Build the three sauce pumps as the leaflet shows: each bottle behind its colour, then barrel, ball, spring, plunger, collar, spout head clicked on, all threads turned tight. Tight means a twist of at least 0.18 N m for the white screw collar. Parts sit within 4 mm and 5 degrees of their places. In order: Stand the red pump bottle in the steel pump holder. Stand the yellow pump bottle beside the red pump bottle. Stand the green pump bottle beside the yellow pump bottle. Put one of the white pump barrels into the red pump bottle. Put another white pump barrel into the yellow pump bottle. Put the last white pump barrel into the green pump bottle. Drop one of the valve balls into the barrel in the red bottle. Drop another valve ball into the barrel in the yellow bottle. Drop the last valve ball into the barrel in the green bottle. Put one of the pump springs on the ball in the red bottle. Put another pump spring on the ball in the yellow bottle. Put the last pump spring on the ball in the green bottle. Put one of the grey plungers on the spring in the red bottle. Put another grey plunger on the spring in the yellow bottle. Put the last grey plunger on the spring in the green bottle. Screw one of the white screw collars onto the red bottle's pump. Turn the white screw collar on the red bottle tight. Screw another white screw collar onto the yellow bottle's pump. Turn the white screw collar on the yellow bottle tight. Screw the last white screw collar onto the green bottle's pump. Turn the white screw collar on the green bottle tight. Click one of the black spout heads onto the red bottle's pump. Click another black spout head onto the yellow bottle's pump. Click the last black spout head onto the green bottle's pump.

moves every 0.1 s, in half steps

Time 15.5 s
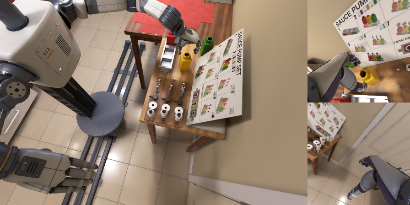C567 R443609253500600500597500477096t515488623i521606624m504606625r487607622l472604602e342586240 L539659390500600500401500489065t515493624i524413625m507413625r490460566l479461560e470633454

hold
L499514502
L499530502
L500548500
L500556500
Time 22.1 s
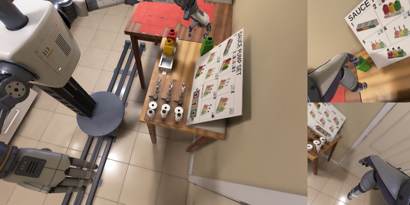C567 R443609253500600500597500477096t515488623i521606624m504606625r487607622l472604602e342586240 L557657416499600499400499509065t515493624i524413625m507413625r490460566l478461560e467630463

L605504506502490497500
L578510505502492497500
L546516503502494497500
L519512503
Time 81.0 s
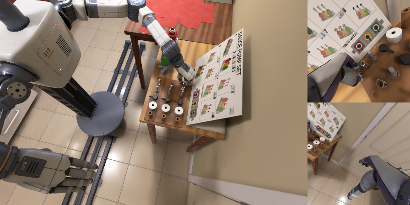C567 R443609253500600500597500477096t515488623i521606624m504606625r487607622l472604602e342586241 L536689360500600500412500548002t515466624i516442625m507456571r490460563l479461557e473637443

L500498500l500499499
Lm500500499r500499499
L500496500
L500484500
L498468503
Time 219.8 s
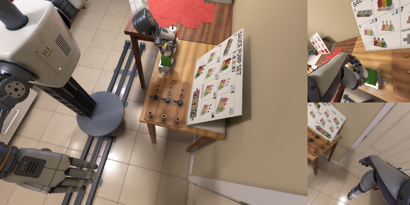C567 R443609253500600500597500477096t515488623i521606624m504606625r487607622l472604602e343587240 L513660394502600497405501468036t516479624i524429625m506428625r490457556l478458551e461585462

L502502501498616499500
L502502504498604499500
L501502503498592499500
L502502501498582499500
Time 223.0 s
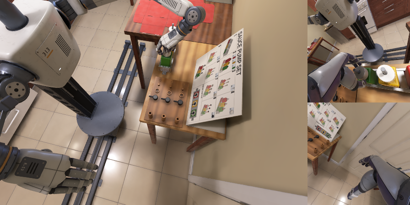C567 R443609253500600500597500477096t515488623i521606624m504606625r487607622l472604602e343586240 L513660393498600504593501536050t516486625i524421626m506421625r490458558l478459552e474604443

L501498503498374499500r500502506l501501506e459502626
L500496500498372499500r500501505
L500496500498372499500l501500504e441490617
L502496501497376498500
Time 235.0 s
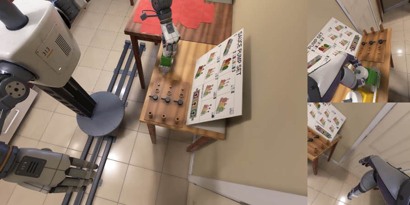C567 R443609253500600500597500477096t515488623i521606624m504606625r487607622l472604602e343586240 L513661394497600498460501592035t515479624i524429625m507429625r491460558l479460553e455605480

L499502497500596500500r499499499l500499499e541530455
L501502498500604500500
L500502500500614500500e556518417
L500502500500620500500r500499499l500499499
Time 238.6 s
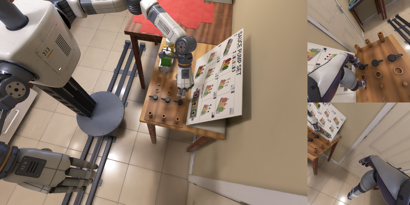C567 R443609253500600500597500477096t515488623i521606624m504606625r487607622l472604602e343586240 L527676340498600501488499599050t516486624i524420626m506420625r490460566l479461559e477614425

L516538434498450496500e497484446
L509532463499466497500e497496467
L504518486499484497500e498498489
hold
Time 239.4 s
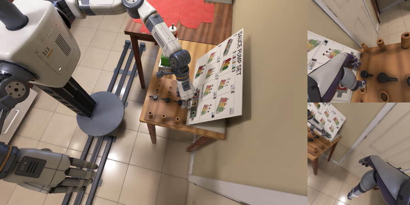C567 R443609253500600500597500477096t515488623i521606624m504606625r487607622l472604602e343586240 L530682330500600500463500593050t516486624i524420626m506420625r490460566l479461559e476612417

hold
L500510500500498500500t499495500i500505500m500505500
L500520500
L498526499i500505500
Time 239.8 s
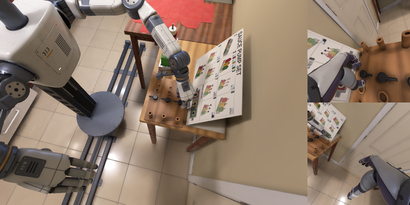C567 R443609253500600500597500477096t515488623i521606624m504606625r487607622l472604602e343586240 L530685331500600500462500593042t515482624i524424626m506425625r490460566l479461559e476613417

L500524500t500499500i500501500m500501500
L500514500t501495499i500504499m500502499r500500499
Lt500498500i500502500m500502500r499500500
Lt501493499i499505499m500504499r500500499l500500499
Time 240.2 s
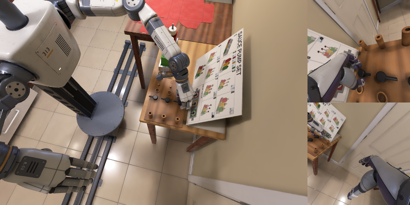C567 R443609253500600500597500477096t515488623i521606624m504606625r487607622l472604602e343586240 L530687331500600500462500593036t515479624i524428625m506427625r490460566l479461559e476615417

Lt500500501i500500501m500501501r500500501l500500501
Lt500494499i500503500m500502500r500500499l500500499
Lt500497501i500504501m500503501r500500501l500500501
L500502500t500496500i500506500m500504500
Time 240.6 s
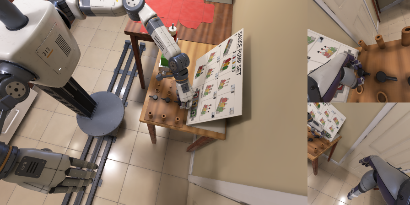C567 R443609253500600500597500477096t515488623i521606624m504606625r487607622l472604602e343586240 L530687331500600500462500593028t515474624i524431626m506430625r490460566l478461559e476615417

Lt500497501i500506500m500504501
Lt500496500i500507500m500505500
Lt499500500i500501500m500505500
Lm500506499
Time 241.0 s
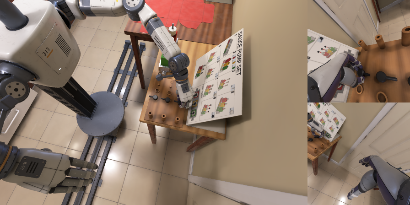C567 R443609253500600500597500477096t515488623i521606624m504606625r487607622l472604602e343586240 L530687330500600500462500593024t515474625i524435626m506435626r490460566l478461560e476615416

Lm500505500
Lt501486497i499509498m500504498r500500499l501500499
L500492500t503476493i498514496m500507496r500500497l501500497
L500476500t502482495i499510497m500504497
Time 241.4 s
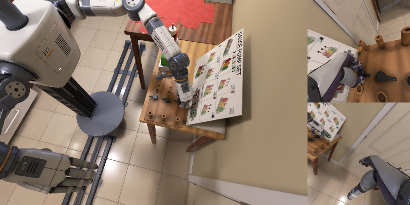C567 R443609253500600500597500477096t515488623i521606624m504606625r487607622l472604602e343586240 L530686330500600500462500593020t514472625i524437626m506436625r490460565l479461558e476615417

L499456516t502481494i499510497m500507497r500500497
L498446544t503479493i498512496m500508497r500500497l501500497e500454545
L494440575t503477492i498514495m499510496r500500497
L491442594t504476492m499511496r500500497
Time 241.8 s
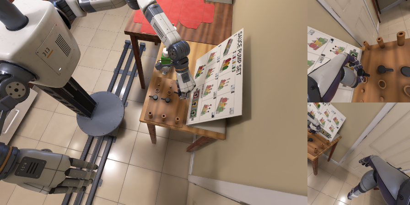C567 R443609253500600500597500477096t515488623i521606624m504606625r487607622l472604602e343587240 L529676341501600500462500593020t514471624i524437626m506436625r490460561l479461555e476607425

L492442604t504473490i497516495m499512495r500500497l500500498
L494444605t505470488i497517494m500513494l500500498e479466598
L492444604t505469488r500499497l500500498e472466594
L492444604i497518494l500499498e470476590
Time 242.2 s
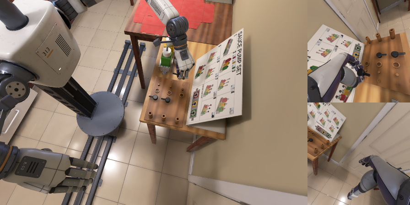C567 R443609253500600500597500477096t515488623i521606624m504606625r487607622l472604602e343587240 L527664362501600500462500593019t515471624i525437626m507436625r491460558l479460553e472599446

L491444606e467484588
L493444607e463486583
L493446607i496518493r499499499l500499499e459488578
L493450607e458492573
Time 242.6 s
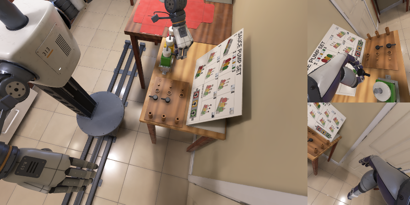C567 R443609253500600500597500477096t515488623i521606624m504606625r487607622l472604602e343587240 L526654381500600500462500593019t515471624i525437626m507437625r490459557l479459552e464596464

L492456609e456500572
L492464612r500498499e454506568
L492476616e453512565
L492486619e454518561
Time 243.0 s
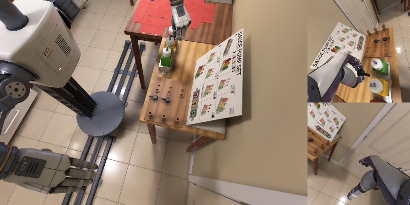C567 R443609253500600500597500477096t515488623i521606624m504606625r487607622l472604602e343587240 L524646407500600500462500593019t515471624i525437626m507437625r490457556l478459551e454597478

L491494618e454520556
L492498616e456522550
L492498597e467518536
L494500572e475510524
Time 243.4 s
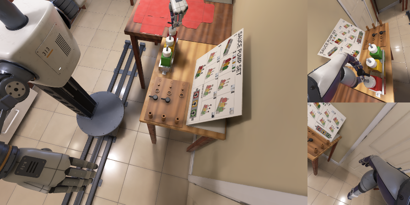C567 R443609253500600500597500477096t515488623i521606624m504606625r487607622l472604602e343587240 L522646429500600500462500593019t515471624i525437626m507437625r490457556l478459551e445601489

L497500541e487508513
L499500516
hold
L500500500502500501500
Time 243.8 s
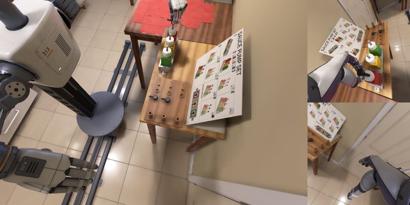C567 R443609253500600500597500477096t515488623i521606624m504606625r487607622l472604602e343586240 L522646432500600500462500593019t515471624i525437626m507437625r490457556l478459551e443602491

hold
hold
Lt506469487m499513495
hold
hold
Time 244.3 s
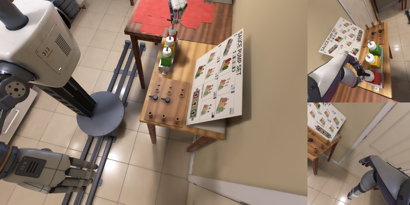C567 R443609253500600500597500477096t515488623i521606624m504606625r487607622l472604602e343586240 L522646432500600500462499593019t515471624i525437626m506437625r490457556l478459551e443602491

L500500500499494502500
L500500500500486504500
L499502502498482506500
L500502500498482506500
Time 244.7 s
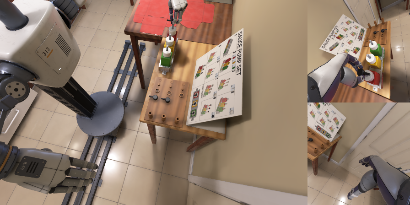C567 R443609253500600500597500477096t515488623i521606624m504606625r487607622l472604602e343586240 L522646432497600500456499590019t517471624i525436626m506437625r490457556l478459551e443602491

L500500500498488503500
L500500500
L500504500t503470488i496520492
L500510500
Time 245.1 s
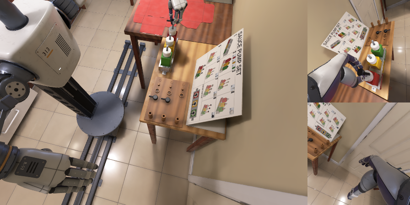C567 R443609253500600500597500477096t515488623i521606624m504606625r487607622l472604602e343586240 L522646432496600499451499587019t517471624i525436626m506437625r490457556l478459551e442602492

L500512500
L500512500
hold
L499508502502500501500
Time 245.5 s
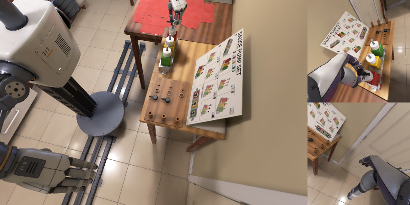C567 R443609253500600500597500477096t515488623i521606624m504606625r487607622l472604602e343586240 L522648432496600499451499587019t516471624i524437626m506437625r490457556l478459551e442603492

hold
L502506501
hold
L500506500
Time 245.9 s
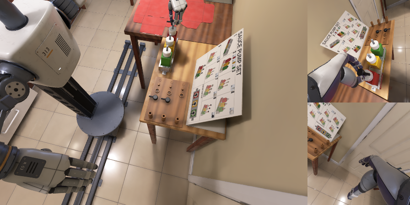C567 R443609253500600500597500477096t515488623i521606624m504606625r487607622l472604602e343586240 L522648432496600499451499587019t516471624i524437626m506437625r490457556l478459551e442603492

hold
L500510500
L500518500
L499526502
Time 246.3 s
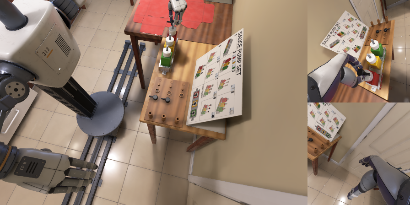C567 R443609253500600500597500477096t515488623i521606624m504606625r487607622l472604602e343586240 L522648432496600499451499587019t516471624i524437626m506437625r490457556l478459551e442603492

L499530502
L501532503t502470488m500511496
hold
L501516503
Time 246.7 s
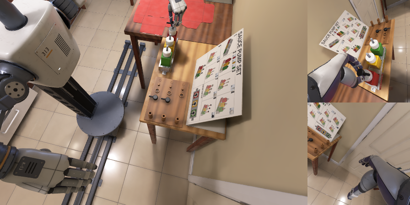C567 R443609253500600500597500477096t515488623i521606624m504606625r487607622l472604602e343586240 L522650432497600499451499587019t516471624i524437625m506437624r490457556l478459551e442604492

L501504503i497517494m499512494
L501494503e498490499
L501488503
L499486502
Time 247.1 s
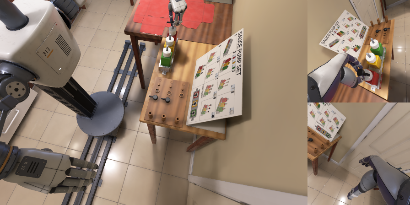C567 R443609253500600500597500477096t515488623i521606624m504606625r487607622l472604602e343586240 L522649433495600499451498587019t515471624i524437626m505437624r490457556l478459551e442603492

hold
L500494500
hold
hold
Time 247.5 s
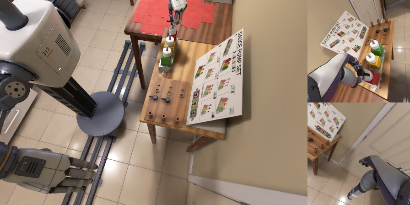C567 R443609253500600500597500477096t515488623i521606624m504606625r487607622l472604602e343586240 L522648433495600499451498587019t515471624i524437626m505437624r490457556l478459551e442602492

hold
hold
hold
hold
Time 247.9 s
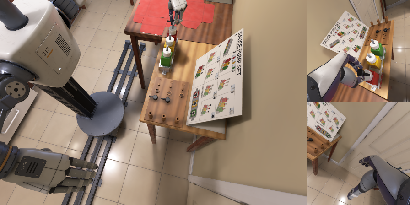C567 R443609253500600500597500477096t515488623i521606624m504606625r487607622l472604602e343586240 L522648433495600499451498587019t515471624i524437626m505437624r490457556l478459551e442602492

hold
hold
hold
hold
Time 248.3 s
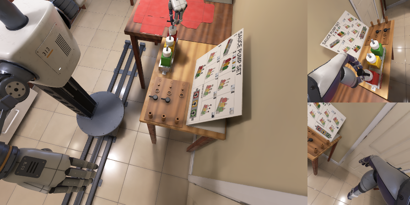C567 R443609253500600500597500477096t515488623i521606624m504606625r487607622l472604602e343586240 L522648433495600499451498587019t515471624i524437626m505437624r490457556l478459551e442602492

L500500500t504471489m500512495
L500504500500502500500t502485496i499508498m500506498
L498508499500506500500t500501500i500499500m500499500
L499510497500508500500t500501500i500499500m500499500
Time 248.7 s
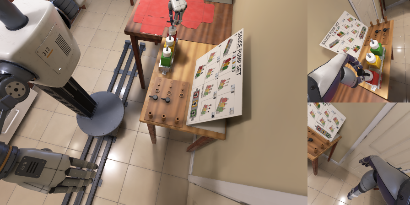C567 R443609253500600500597500477096t515488623i521606624m504606625r487607622l472604602e343586240 L522648433495600499452498588020t515472624i524436626m505437625r490457556l478459551e442603491

L499510497500508500500
L498508499
hold
hold
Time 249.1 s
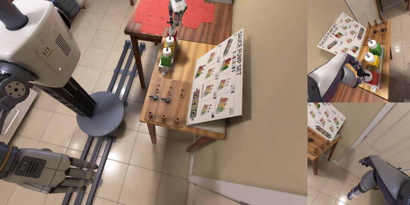C567 R443609253500600500597500477096t515488623i521606624m504606625r487607622l472604602e343586240 L522650432495600499456498590023t515474624i524435626m505435625r490457556l478459551e443603491

L500502500
hold
L502504501
hold
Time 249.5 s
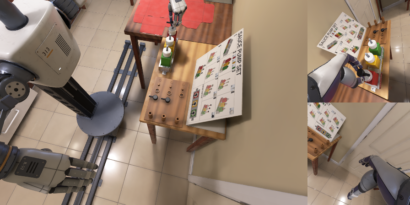C567 R443609253500600500597500477096t515488623i521606624m504606625r487607622l472604602e343586240 L522650432495600499455498590023t515474624i524435626m505435625r490457556l478459551e443603491

L500502500t500498499m500500499
Li499501499
hold
Li500503499m501499501r500503510l501502508
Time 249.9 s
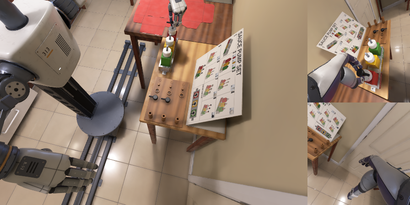C567 R443609253500600500597500477096t515488623i521606624m504606625r487607622l472604602e343586240 L522650432495600500456498590023t515473624i523435625m505435624r490457556l478459551e443603491

Lt500499500i500501500m500499500r500502503l500501504
L500498500t500500501i500500501m500501500r500499499l500499499
Lt500502500i500497500m499498499r500499496
Lt500504500i500495500m500496500r500500497
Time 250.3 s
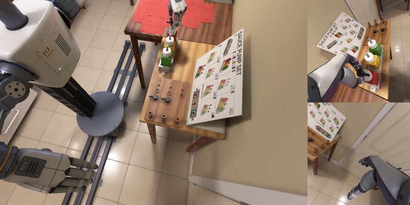C567 R443609253500600500597500477096t515488623i521606624m504606625r487607622l472604602e343586240 L522650432495600499456498590024t515474624i524435626m506435624r490458558l478459553e443603491

L500490500t500505500i500495500m500495500r500499498l500500499
L500476500t500503500i500494500r500500502l500501502
L500462493m500498501r500500504l500501503
L498458477m501498501r500501504
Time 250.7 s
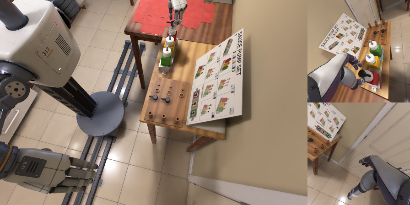C567 R443609253500600500597500477096t515488623i521606624m504606625r487607622l472604602e343586240 L522646432495600499455498589034t515478624i524428626m506430624r490458559l478459553e443602491

L495466452501502498500r500503504l501501505
L493482422r500502504e521476475
L492496397501502498500i500501500l500500503e529474466
L490500386499502497500r500500502l500500502e532474461
